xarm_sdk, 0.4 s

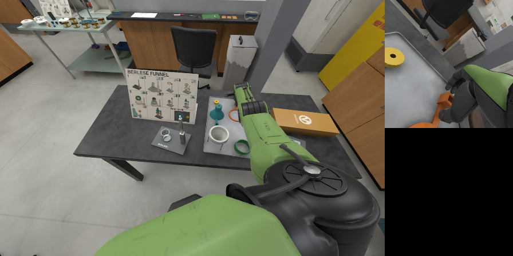R 630 -553 29, -12 -22 -97, 88 -47 0, 46, tips 15 17 124, 24 78 125, 7 78 126, -10 40 67. Base. Camera 117 -26 675, 53 -20 -83, -35 -94 0
arm.set_servo_cartesian([629.7, -553.4, 29.0, 180.0, 14.6, 62.1])
arm.set_gripper_position(408)
arm.move_thumb(14.9, 16.5, 124.4)
arm.move_index(23.7, 77.6, 125.3)
arm.move_middle(6.6, 77.6, 125.6)
arm.move_ring(-10.0, 40.3, 66.5)
base.move(0.0, 0.0, 0.0)

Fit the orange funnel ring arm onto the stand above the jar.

arm.set_servo_cartesian([629.9, -553.8, 28.6, 179.9, 14.6, 62.1])
arm.set_gripper_position(307)
arm.move_thumb(14.8, 21.5, 124.4)
arm.move_index(23.7, 72.6, 125.3)
arm.move_middle(6.6, 70.6, 125.6)
arm.move_ring(-10.2, 40.3, 66.2)
